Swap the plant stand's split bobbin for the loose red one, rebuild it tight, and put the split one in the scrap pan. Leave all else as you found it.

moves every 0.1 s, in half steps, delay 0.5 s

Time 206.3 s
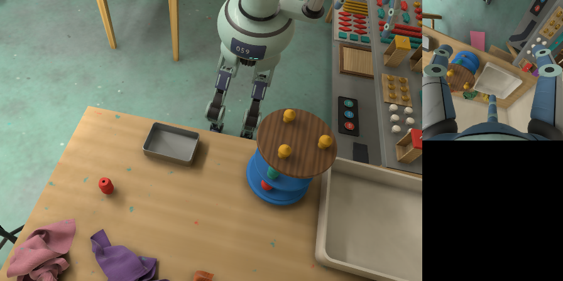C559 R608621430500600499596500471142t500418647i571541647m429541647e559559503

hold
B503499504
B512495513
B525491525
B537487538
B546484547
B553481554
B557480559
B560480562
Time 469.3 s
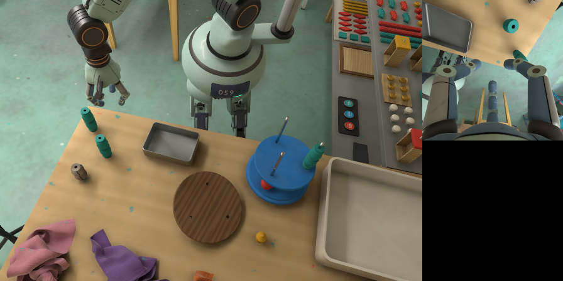C559 R428685402499600500415500552048t500468647i527516646m472516646e489570436

R469550506500522502500
R488540500
R500522500500502500500
hold
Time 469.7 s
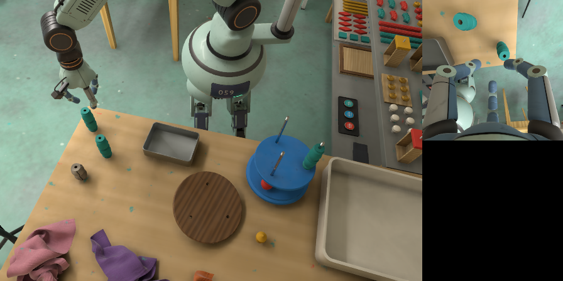C559 R409696407499600500441500581048t500468647i527516646m472516646e473581435

R500500500
hold
R500504500
R500522500
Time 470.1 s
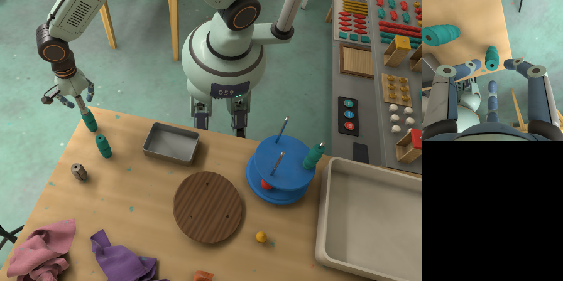C559 R405705408499600500450500587048t500468647i527516646m472516646e467586433

R500542500502502500500
R502554500
R502558500500502500500
R500550500
R500540500
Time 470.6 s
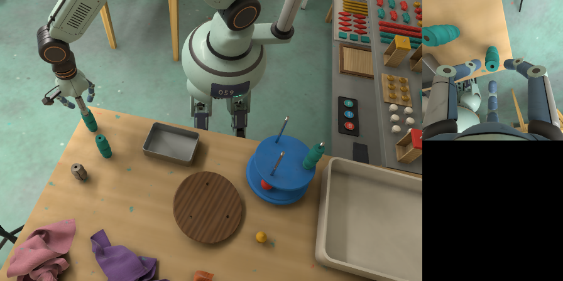C559 R405707408499600500450500587048t500468647i527516646m472516646e466587433

R500522500
R500506500
hold
hold
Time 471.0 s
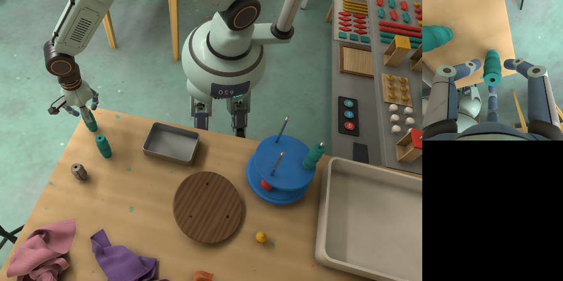C559 R405718408499600500452499587048t500468647i527516646m472516646e462594430

Rt500512500i490495500m510494500
R502498500
Rt500508500i491495500m510494500
Rt500504500m504498500
Rt500503499i498498499m502499499
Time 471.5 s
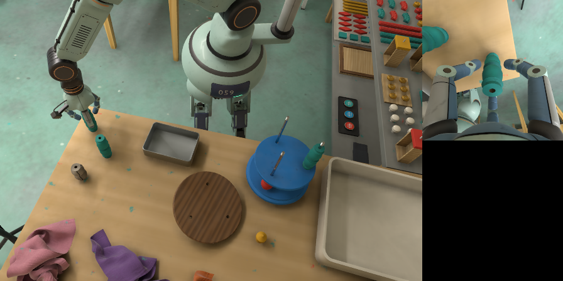C559 R405721408499600500451499587048t500468647i527516646m472516646e461595430

Rt500508497i493496496m507496496
Rt500511495i487493493m513493493
Rt500511495i487493493m514492493
Rm513492494
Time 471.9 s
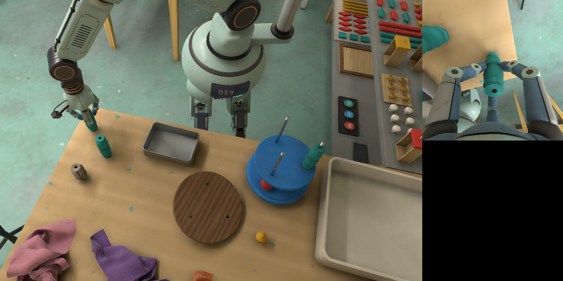C559 R405721408499600500451499587029t500478647i519511647m480511647e461595430

hold
R500498500
R502482500
R510462499500496500500
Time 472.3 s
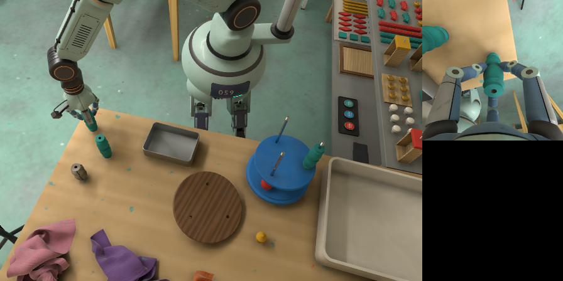C559 R405721408499600500451499587026t500480646i518511646m481511646e461595430

R535446495500490500500
R562440488500484500500
R579438485500478500500
R587440484500476500500
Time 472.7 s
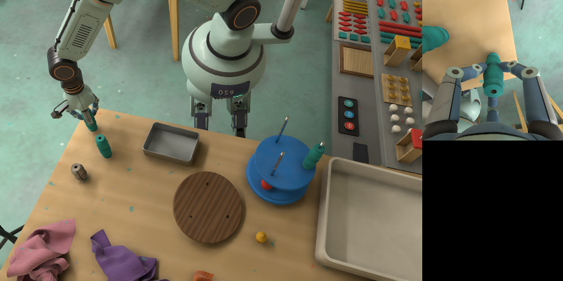C559 R405720408499600500451499587026t500480646i518510646m481511646e462594430

R591442484500474500500
R593444485500472498500
R593446485502470498500
R595448483502470498500
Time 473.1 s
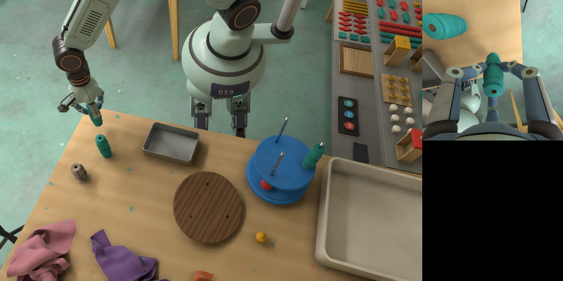C559 R417707406498600500442499581026t500480646i518510646m481511646e473582431

R597448483500468498500
R595450483500466498500
R597450483500466498500
R599450481500466498500
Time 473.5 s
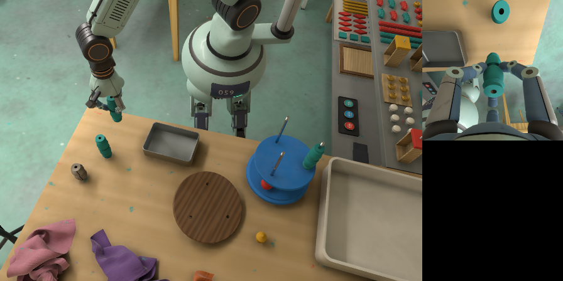C559 R437695403498600500426499567026t500480646i518510646m481511646e491570435

R597452481500466498500i487495495
R597452481500464498500
R597454483500464498500
R599454481500464498500
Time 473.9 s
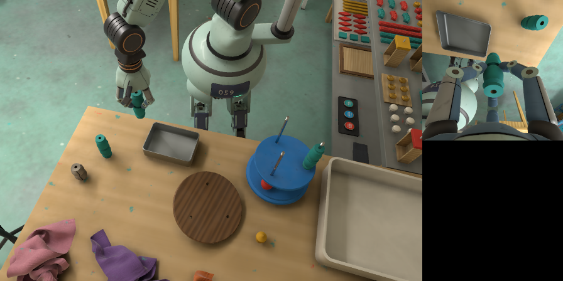C559 R459684399498600500412498547026t500480646i518510646m481511646e508562441

R601456482500464498500
R599456481501464496500
R599456481501466496500
R602458480500468498500
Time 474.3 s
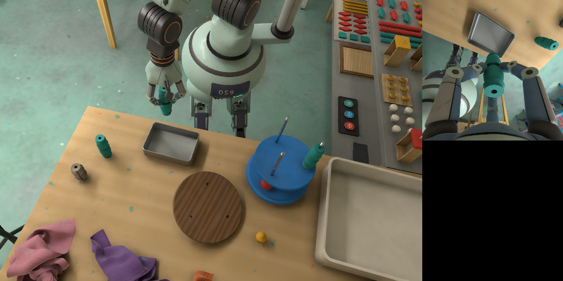C559 R477675396498600499403498526026t500480646i518511646m481511646e519559449

R602460480500468498500
R601460482500468498500i488493494m514492493
R601462482500470498500
R604464480500470498500
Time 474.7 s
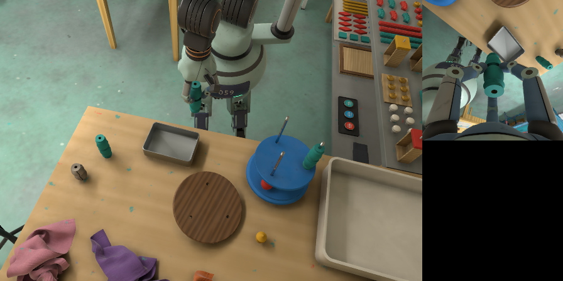C559 R502664392498600499400498496026t500480646i518511646m481511646e528556462

R606466478501472496500
R604470478501474496500
R604478480500476498500
R606486480500478498500
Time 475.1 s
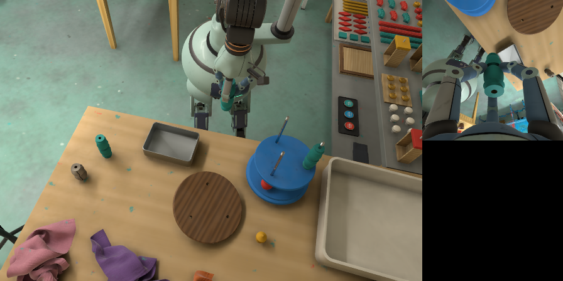C559 R524655388498600499404498472026t500480646i518511646m481511646e527556467

R587500484500484498500
R564514487500488498500
R538526491500492498500
R515530496
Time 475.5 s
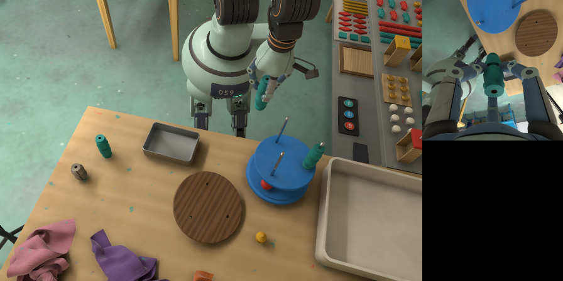C559 R547649384499600499412498453026t500480646i518511646m481511646e526556463

R504520499
hold
hold
hold
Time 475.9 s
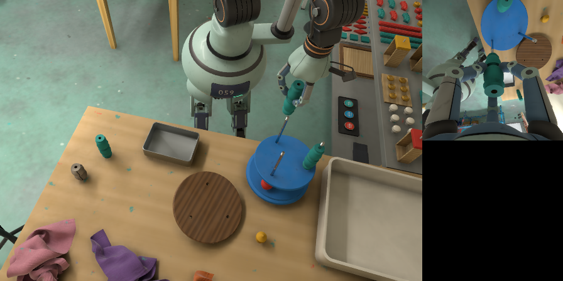C559 R561650382499600499416499445026t500480646i518511646m481511646e528557457

R498502500
hold
R498504500
R498506502
R500508500
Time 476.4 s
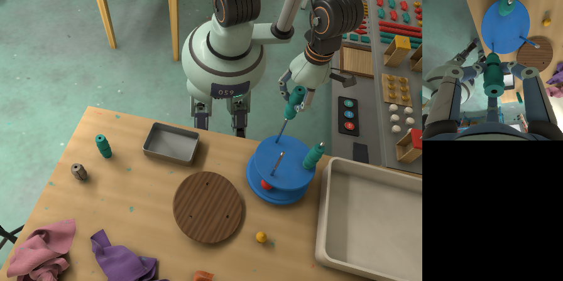C559 R562654381500600499417499445026t500480646i518511646m481511646e529557455

R500508500
hold
hold
hold
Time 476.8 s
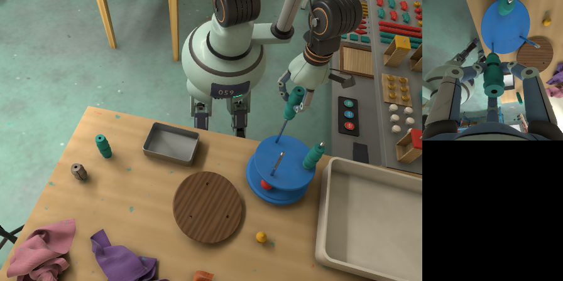C559 R561655381500600499417499445026t500480646i518511646m481511646e529557454

R500520500
R500542500
R502558500
R502566500
R500568500
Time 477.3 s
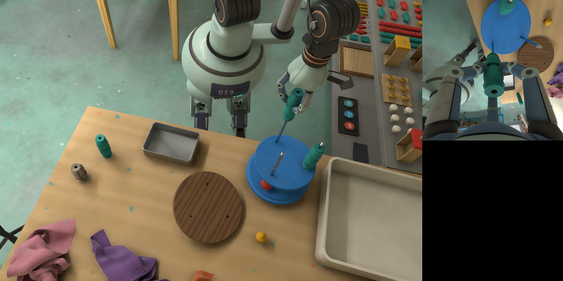C559 R561656381500600499417499445026t500480646i518511646m481511646e529558454

R500570500
R500570500
R500564500
R500552500
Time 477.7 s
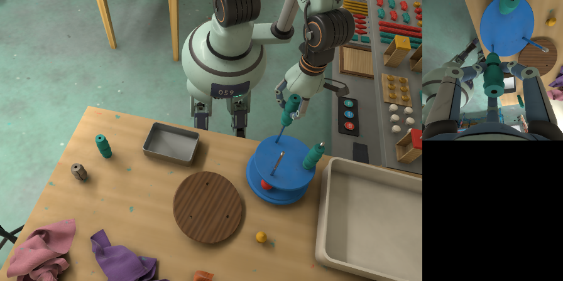C559 R562666381500600499417499445026t500480646i518511646m481511646e531559449

R500536500
R500526502
R500518500
R500510500i487495494m514493493
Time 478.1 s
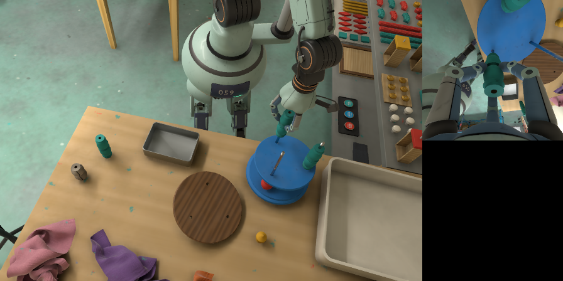C559 R562681381499600499417499445026t500480646i518511646m481511646e535562440

hold
hold
Rt500505498i493497497m507496497
Rt500499500i500499500m500499500
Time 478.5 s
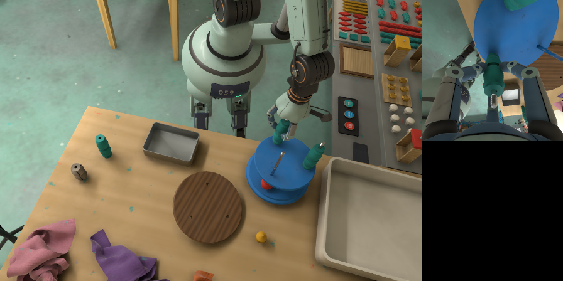C559 R562689381500600499417499445026t500480646i518511646m481511646e537564436

Rt500498500i502501500m498501500
Rt500496500i503502500m497502500
Rt500490500i508505500m492505500
Rt500490500m492505500
Rt500494500m495503500
Rt500498500
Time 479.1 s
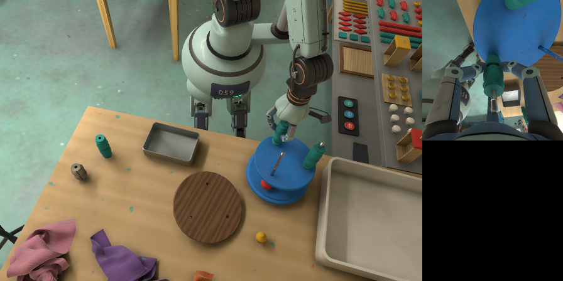C559 R562690381500600499417499445029t500478647i520511646m480511646e537564436

hold
R500498500
hold
hold
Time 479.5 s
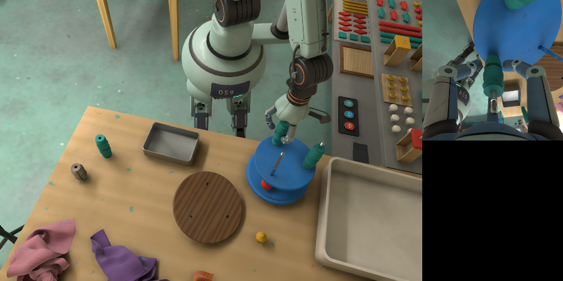C559 R562690381500600499417499445047t500468647i527516646m472516646e537564435

hold
R500480500
R500456500
R500442502
R500438500
R500438500
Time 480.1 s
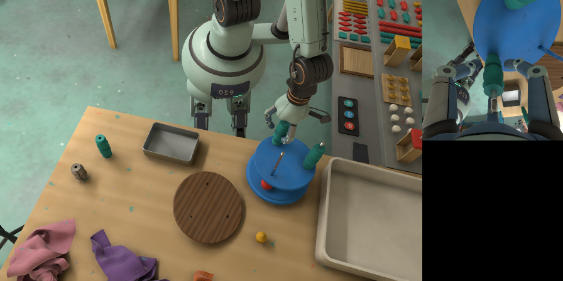C559 R562690381500600499417499445048t500468647i528516646m472516646e537564436

R498436500
R490442501
R476448499500502500500
R446460499500506500500
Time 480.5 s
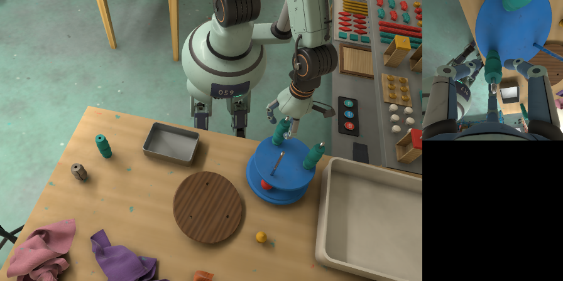C559 R562680382500600499417499445048t500468647i528516646m472516646e534561443

R417470501500510500500
R403486501502512500500
R397496500502512502500
R393504497500512502500
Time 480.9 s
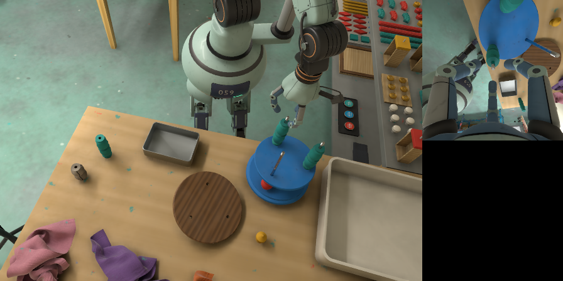C559 R560667382500600499417499445048t500468647i528516646m472516646e530558451

R393508499500512502500
R395514502500514502500
R395516500500516502500
R395518500500516502500
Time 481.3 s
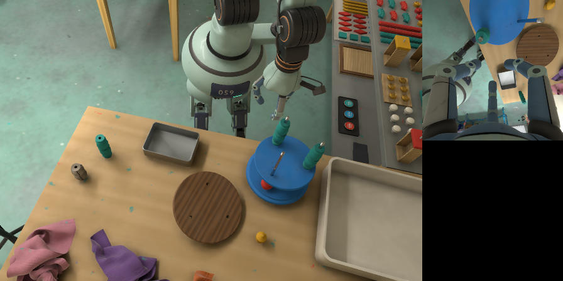C559 R542661382500600499413500451048t500468647i528516646m472516646e527557457

R395520498500514502500
R397522498500516502500
R397524500500516502500
R397528500500516502500
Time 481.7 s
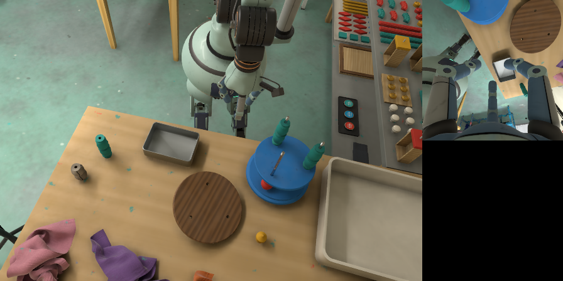C559 R519663382500600499408500460048t500468647i528516646m472516646e526557456

R399528498500516502500
R399530500502516502500
R397532500502516502500
R399534498500516502500
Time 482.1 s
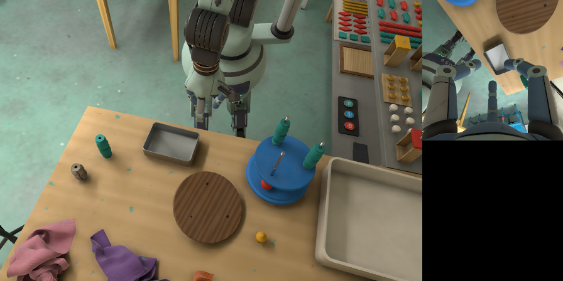C559 R496667382500600499404500472048t500468647i528516646m472516646e522559449

R401534499500516502500
R401538500500516502500
R403540499500514502500
R405542499500514502500
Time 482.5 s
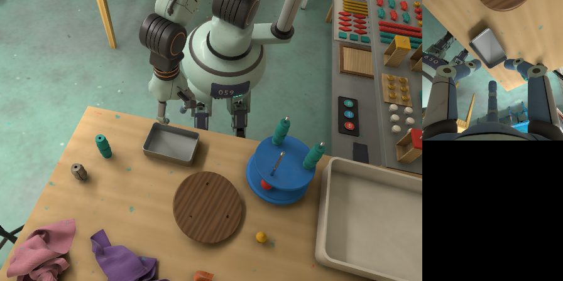C559 R474673382500600500401500483048t500468647i528516646m472516646e513562439

R403548499500514502500
R407552499500512502500
R413556500500512502500
R431560501500510502500
